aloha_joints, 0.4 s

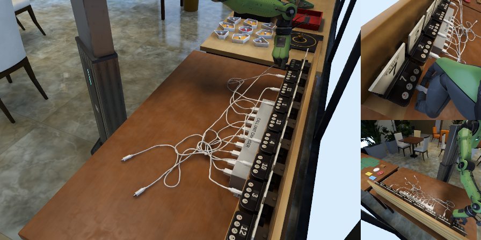R joints 45 28 28 -78 133, 547 -520 922, 41 0 -91, -79 -50 -36, 5, tips 16 33 105, 18 61 109, 6 45 63, -10 43 56. Torso joints 872. Base. Camera -400 -1205 1536, 40 65 -65, 86 -52 1
[0.786, 0.491, 0.483, -1.364, 2.314, 0.05, 0.016, 0.033, 0.105, 0.018, 0.061, 0.109, 0.006, 0.045, 0.063, -0.010, 0.043, 0.056, 0.872, 0.000, 0.000, 0.000]

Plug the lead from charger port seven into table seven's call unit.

[0.741, 0.496, 0.680, -1.596, 2.328, 0.08, 0.017, 0.031, 0.106, 0.018, 0.064, 0.107, 0.006, 0.044, 0.073, -0.010, 0.041, 0.064, 0.872, 0.000, 0.000, 0.000]
